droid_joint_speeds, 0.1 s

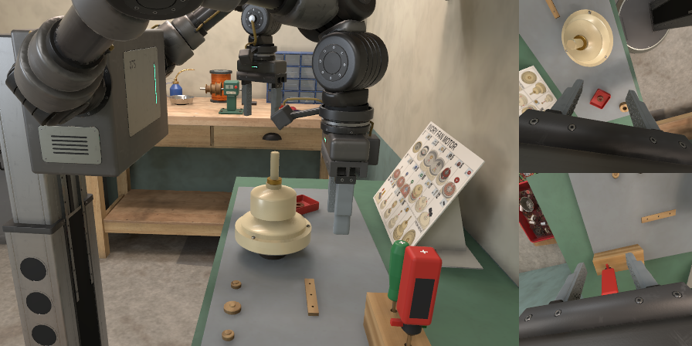R joints 127 42 -127 97 -77 25 137, 530 -375 288, 0 0 -100, -4 100 0, 64. L joints 129 14 -99 124 -68 32 -100, 384 81 341, 1 -1 -100, -84 54 -1, 70. Torso joints 752. Base. Camera 463 -957 539, -7 95 -32, 100 8 2

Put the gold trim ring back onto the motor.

[0.00, -0.01, 0.01, 0.01, 0.00, 0.00, 0.02, 0.41, 0.16, 0.43, 0.12, 0.43, -0.04, 0.17, 0.06, 0.29, 0.000, 0.000, 0.000, 0.00]
